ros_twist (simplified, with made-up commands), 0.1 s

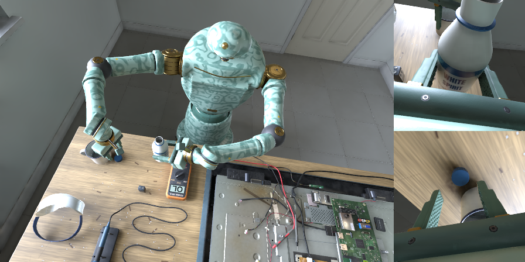R 575 -406 70, -1 -1 -100, 94 -35 -1, 54. L 573 -204 158, -15 -91 -38, -99 17 -1, 57. Camera 894 -74 878, -51 0 -86, -13 99 8

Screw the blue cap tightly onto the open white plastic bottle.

right_twist: {linear: {x: 0.003, y: -0.001, z: -0.059}, angular: {x: 0.02, y: 0.00, z: 0.02}}
right_gripper: {position: 0.050}
left_twist: {linear: {x: 0.000, y: 0.000, z: 0.000}, angular: {x: 0.00, y: 0.00, z: 0.00}}
left_gripper: {position: 0.048}
